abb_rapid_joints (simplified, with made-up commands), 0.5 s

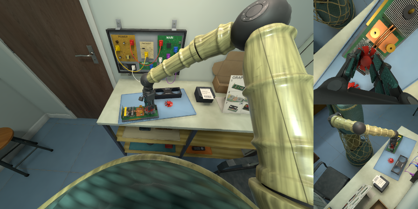R joints 119 -5 50 98 -57 -49 121, 623 219 83, -1 0 -100, 66 75 -1, 36. Torso joints 716. Camera 126 21 681, 65 18 -74, 27 -96 0
MoveAbsJ [119.4,-5.4,50.2,97.9,-57.2,-49.4,121.1], v10, fine, tool0;
g_MoveTo 36.2;
Set_torso [716.3];

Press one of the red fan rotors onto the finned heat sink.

MoveAbsJ [119.3,-5.4,50.0,97.9,-57.3,-49.1,121.2], v10, fine, tool0;
g_MoveTo 24.7;
